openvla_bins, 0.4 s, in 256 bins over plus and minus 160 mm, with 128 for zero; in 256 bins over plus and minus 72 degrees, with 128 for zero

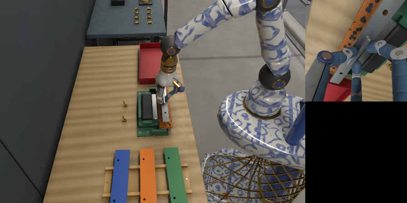R 52 -18 1053, -5 71 71, -100 0 -7, 23, tips 0 -6 145, 22 14 146, -22 14 145. Base. Camera 822, -1 -71 -71

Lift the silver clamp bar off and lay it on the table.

181 145 148 128 128 128 13 128 128 128 128 128 128 128 128 128 128 128 128
